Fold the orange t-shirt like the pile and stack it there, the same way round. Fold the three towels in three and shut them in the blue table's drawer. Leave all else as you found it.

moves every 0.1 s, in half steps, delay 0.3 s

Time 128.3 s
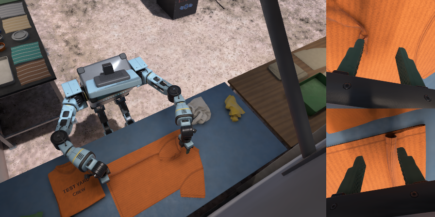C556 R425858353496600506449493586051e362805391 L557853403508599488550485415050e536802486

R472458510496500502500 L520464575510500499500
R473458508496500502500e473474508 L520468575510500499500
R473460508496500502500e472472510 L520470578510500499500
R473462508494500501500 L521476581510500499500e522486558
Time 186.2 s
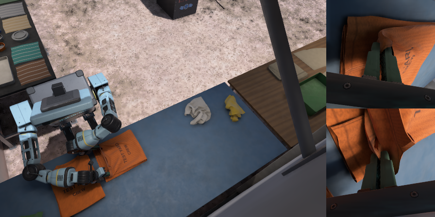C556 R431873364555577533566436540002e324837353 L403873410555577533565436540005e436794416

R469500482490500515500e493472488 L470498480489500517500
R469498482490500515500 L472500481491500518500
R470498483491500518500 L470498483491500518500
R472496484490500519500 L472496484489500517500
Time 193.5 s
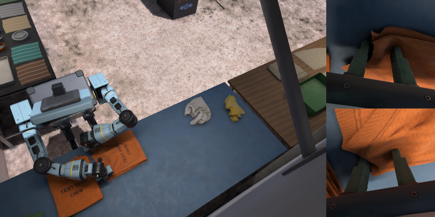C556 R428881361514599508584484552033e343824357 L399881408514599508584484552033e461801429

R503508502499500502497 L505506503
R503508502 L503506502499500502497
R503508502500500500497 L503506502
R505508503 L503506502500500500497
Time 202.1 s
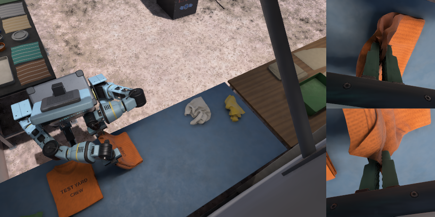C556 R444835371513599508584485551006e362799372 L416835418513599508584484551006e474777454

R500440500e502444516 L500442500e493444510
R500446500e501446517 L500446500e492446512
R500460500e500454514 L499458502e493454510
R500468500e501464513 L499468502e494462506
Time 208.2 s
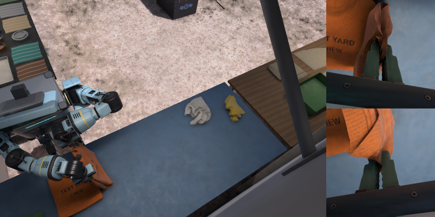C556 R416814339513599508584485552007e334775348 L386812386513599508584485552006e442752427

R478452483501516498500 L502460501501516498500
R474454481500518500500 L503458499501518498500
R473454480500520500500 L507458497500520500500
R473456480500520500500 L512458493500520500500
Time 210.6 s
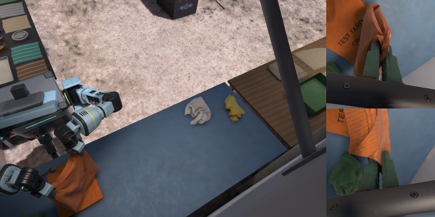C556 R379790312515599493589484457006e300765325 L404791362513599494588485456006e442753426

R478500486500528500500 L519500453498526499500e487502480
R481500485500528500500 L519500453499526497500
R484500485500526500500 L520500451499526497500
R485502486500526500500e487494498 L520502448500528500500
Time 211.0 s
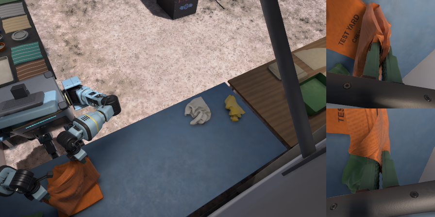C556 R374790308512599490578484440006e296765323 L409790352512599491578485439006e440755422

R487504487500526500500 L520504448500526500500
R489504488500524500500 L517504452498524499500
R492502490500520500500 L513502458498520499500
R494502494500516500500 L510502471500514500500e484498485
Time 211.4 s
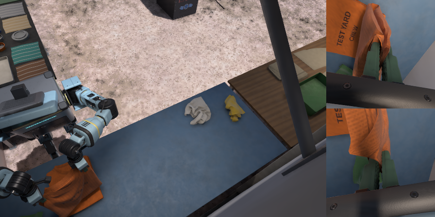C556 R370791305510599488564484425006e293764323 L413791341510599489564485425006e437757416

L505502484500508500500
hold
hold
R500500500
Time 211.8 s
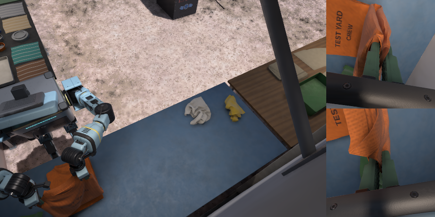C556 R369792302508599486552484416006e293764322 L416792332508599487552485416006e432758411

hold
hold
hold
hold
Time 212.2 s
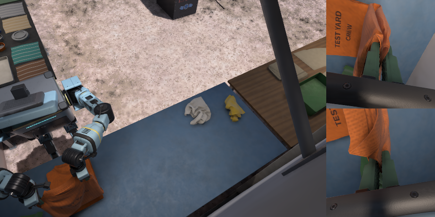C556 R369792302508599486552484416006e292764322 L417792332508599487551485416006e432758411

hold
hold
hold
hold
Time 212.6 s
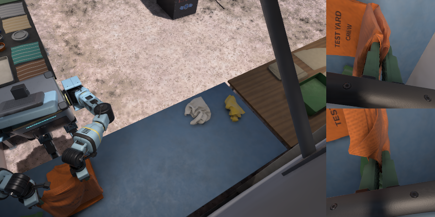C556 R368792302508599486552484416006e292764322 L416792332508599487551485416006e432758411

hold
R504504491 L504504491
R509510479 L509508479
R514520468 L514520468
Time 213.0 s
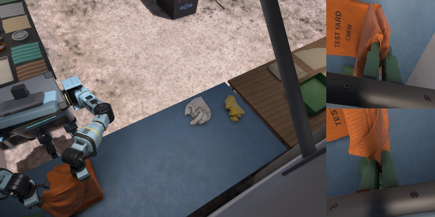C556 R368792302508599486552484416006e292764322 L416792332508599487551485416006e432758411

R514530464 L516530465
R510542478 L510540478
R503548492 L503548492
R497550505 L497550505
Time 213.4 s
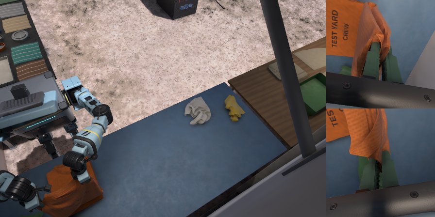C556 R370794299508599486552484416006e295765323 L418794328508599487551485416006e430760408

R491548513 L491550513
R484542525 L486540524e526510522
R480534535 L479534536
R476526540e463510490 L477526542
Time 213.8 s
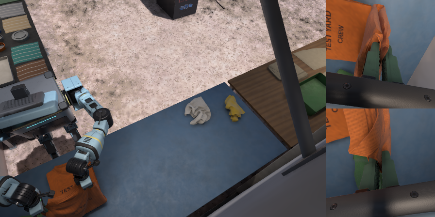C556 R371804296508599486552484416006e295771321 L419804325508599487551485416006e431765406

R475526541 L477526542
R476528540502502501500 L476528540
R477532538 L477532538
R477530538 L477532538
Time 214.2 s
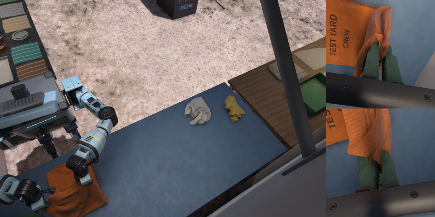C556 R367812303509599486552484416006e287775319 L415812332508599487551484416006e437767411

R479532539502500501500 L477532538
R477534538 L477532538502500501500
R479534536502500501500 L479534536
R479534536 L479536536
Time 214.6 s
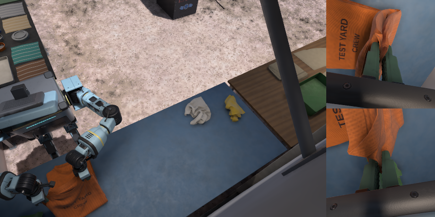C556 R362819311508599486551484416006e281779317 L410819341508599487551484416006e442770416

R479534536502500501500 L479534536502502501500e512508515
R479534536 L479534536
R479534536 L477534538502500501500
R479538536502502501500e482514498 L477538538503500502500
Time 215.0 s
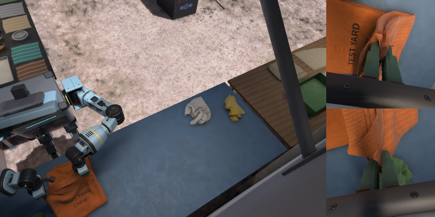C556 R357826319508599487552485416006e277783316 L405826349508599487552485416006e445774419

R479536536 L480534535
R480534535502500501500 L480534535
R480536535 L479536536
R480538535503500502500e495574504 L480536535502500501500
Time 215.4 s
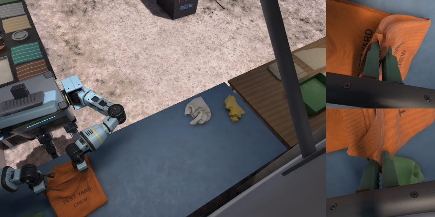C556 R352835328507599488551486415006e272787316 L399835357507599489551487415006e447777422

R480536535e500624514 L481536533e504512505
R479540532e501626524 L482538531502500501500
R480540530502502501500e499600528 L481538533502500501500
R481542533e497582527 L481540533503500502500
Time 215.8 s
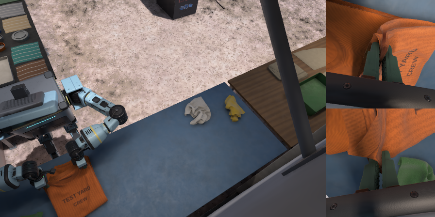C556 R348841335507599489552487415006e271795316 L395841364507599489552487415006e448780423

R481542533502500504500e495568526 L482542531
R482544531e492558526 L482542531503502502500
R484542528503500502500e488550526 L483542530503502502500
R486536524e490538519 L486536524
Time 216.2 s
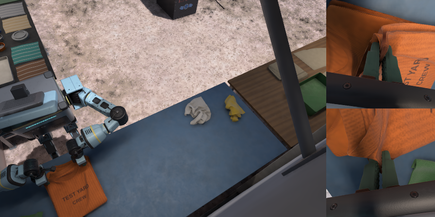C556 R343850342506599490551488415006e270818321 L391850371506599490552489415006e449784424

R491526518e491524513 L489526517502500501500
R495514508e496512507 L495512508
R498504503 L498504503
hold
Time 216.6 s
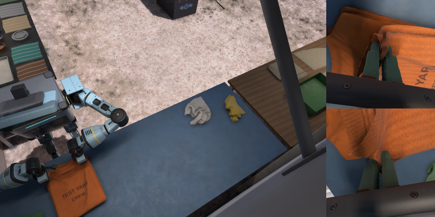C556 R340859348505600492552491415006e268829327 L388859377505600492552491415006e449789423

hold
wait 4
R499506504502500501500 L499506504502500501500
R496514509503500502500 L498514511
R495524516503500502500 L495524516504500501500
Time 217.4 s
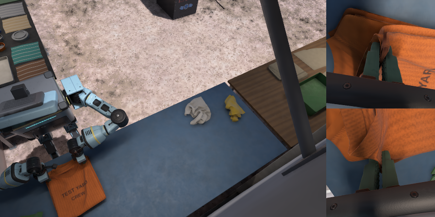C556 R339860349505600492552491415006e268830327 L387860378504600492552491415006e449790423

R493530517505500503500 L493528517506500502500
R492532519507500504500 L492532519507500504500
R490532519507502504500 L491530521508500505500
R489526517507502504500 L492526516507502504500
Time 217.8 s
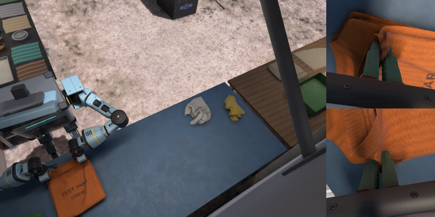C556 R338864351503600494552493415006e267832328 L386864381504600495552493415006e448792423

R492520512508500503500 L492518512505502503500
L495512508
R494510506503500502500
hold
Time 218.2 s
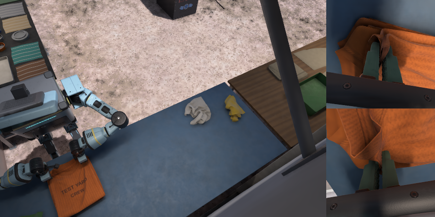C556 R337869355501600498552498414007e266835331 L385870384501600499552499414007e448796424

hold
hold
R496510507503500502540 L497506505503500502540
R493510510505500503540 L496506507505500503540
R490510515508500505540 L493506510506500502540
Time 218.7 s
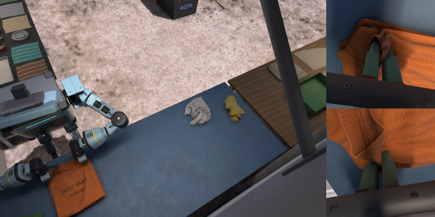C556 R336870355501600499552498415007e265835331 L384870384500600499552499414007e448797424

R492508512508500505536e501512510 L495502508506500502534
R493508507508500505500e501516513 L495504508507500504500
R493508507507500504500e500516512 L496504509507500504500
R493508510507500504500e501516513 L495502511507500504500
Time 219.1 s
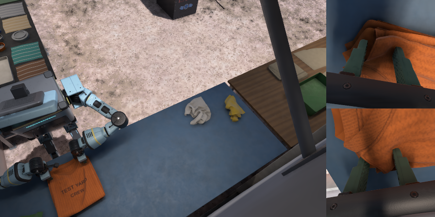C556 R335870358499600502552502415045e265836331 L383870387499600502552502414048e448797424

R490506512507500507500e500518514 L493502514507500504500
R490506512507500507500e501516513 L493502514507500504500
R491508513507500504500e500512512 L492504512
L495504508504500501500
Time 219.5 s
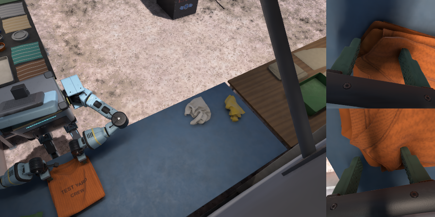C556 R334869359497600505552506415060e265839333 L382870388496600506552507415060e448798424

L497504505504500501500
hold
hold
hold
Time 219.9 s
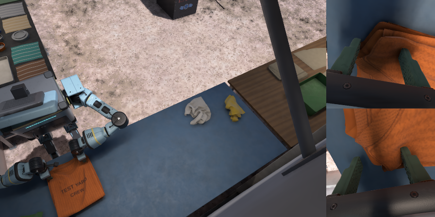C556 R333869360496600507552508415060e266841335 L381870390495600508552509415060e448798424

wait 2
R497494501503492502500e503486488 L501492503500500500500
R497478493502486501500e505464470 L504474501498500499500
R500454478497480498500e503430452 L514450493497498498500
R504430462492476495500e498402441 L523432487495498497500
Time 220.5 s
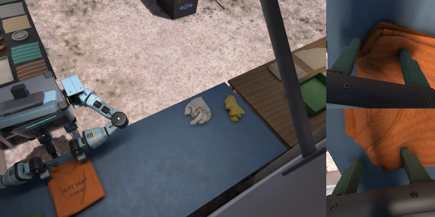C556 R333869361496600507552508415060e266841335 L381869390495600508552509415060e448798424

R506422447493476493500e491386444 L532424480493496496500
R507424438493480493500e483386453 L536424478493496496500
R507422435493484493500e480390465 L540422476495496497500
R506420437494486494500e481410478 L541422477497496498500
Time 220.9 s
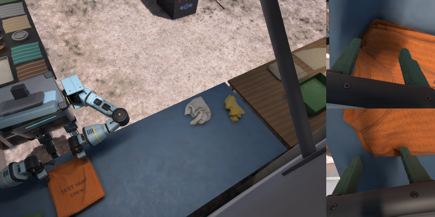C556 R333858355498600502565503424060e266827326 L384858388497600504553505415060e450791426

R506420439498490496500e484420485 L540422479
R506420439499494497500e489428491 L540420479498498499500
R505420441498496499500e490428493 L539416478
R507420442498496499500e495432497 L539416480500496500500
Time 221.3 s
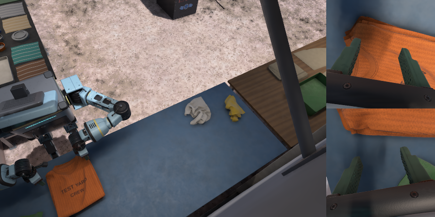C556 R335841341503600497574496433060e262804318 L393841383500600500556500417060e453781432

R506420444e496434499 L539418480
R507418442498498499500e503436502 L540414479501498498500
R507420442498496499500e501432506 L539414480501498498500
R506422447498496499500e506442506 L538416482500496500500
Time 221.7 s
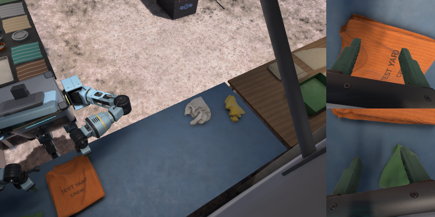C556 R336823328504600497576495435060e260788316 L402822379500600500557500418060e453773436

R504434457498496496500e506456506 L532432485
R505456470e503462507 L522452488
R504476483e501472506 L512476493
Re501488503 L504492498
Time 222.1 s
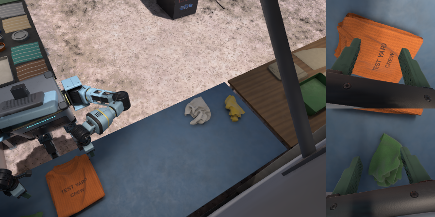C556 R338806316505600496578494437060e261774317 L410804375499600500559500419060e452765438

R500502500
hold
hold
hold
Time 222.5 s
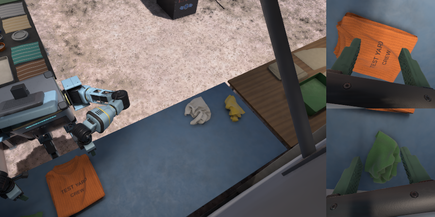C556 R339801313506600496578493438060e261769318 L413799374500600500559500419060e451763438

R489508495499488502476
R479516488499476502500
R466526482501464503500
R457532479501454503500
R455538478501448503500
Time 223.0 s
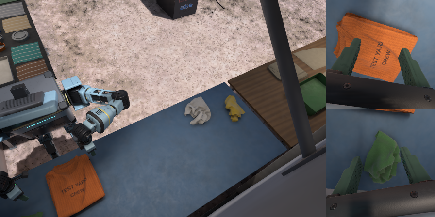C556 R338802313506600496580493441054e260769318 L413799374500600500559500419060e451763438

R455538478501446503500
R457538479499448502500
R457538479499448502500
R458540480499446504500
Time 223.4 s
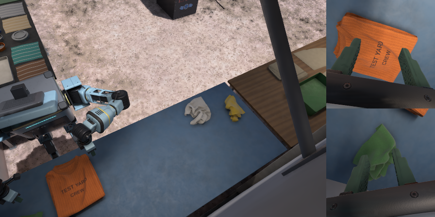C556 R329809308505600498595495469036e253775318 L413799373500600500559500419060e451763438

R460540481499448504500
R460540481501448503500e470514509
R460540481501448503500e469512511
R461542484498448503500e468514512
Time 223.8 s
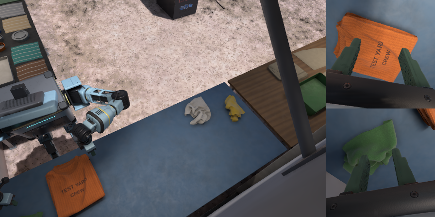C556 R320817303503600499600497509036e245780320 L413799373500600500559500419060e451763438

R463542483499446502500
R463544483501446503500
R465544484501448503500
R467544485499448502500
